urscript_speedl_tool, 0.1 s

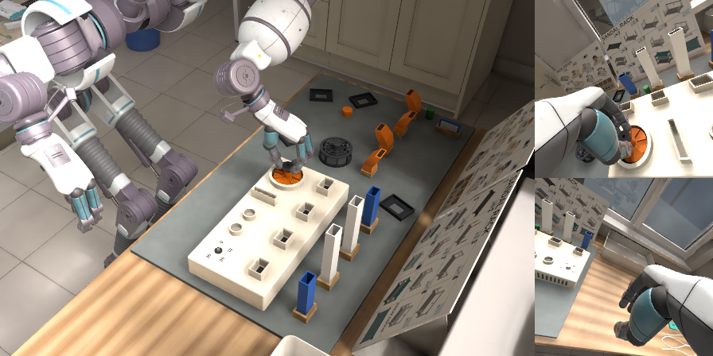R -352 843 809, 0 100 0, 66 0 -75, 28, tips 21 34 153, 29 82 154, 6 83 154. L 61 956 1088, 6 100 0, -97 6 22, 16, tips 21 -38 153, 33 -76 154, 8 -74 154. Base. Camera 1077, 1 68 73, 100 -1 0

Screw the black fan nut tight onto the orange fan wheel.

speedl(in_tool([0.000, 0.000, 0.000, 0.00, 0.00, 0.00]), a=5) # right
rq_move(195) # right
set_thumb([0.000, 0.000, 0.000]) # right
set_index([0.000, 0.000, 0.000]) # right
set_middle([0.000, 0.000, 0.000]) # right
speedl(in_tool([-0.001, 0.002, -0.006, -0.01, 0.00, 0.66]), a=5) # left
rq_move(252) # left
set_thumb([0.000, 0.000, 0.000]) # left
set_index([0.000, 0.000, 0.000]) # left
set_middle([0.000, 0.000, 0.000]) # left
set_base([0.000, 0.000, 0.00])
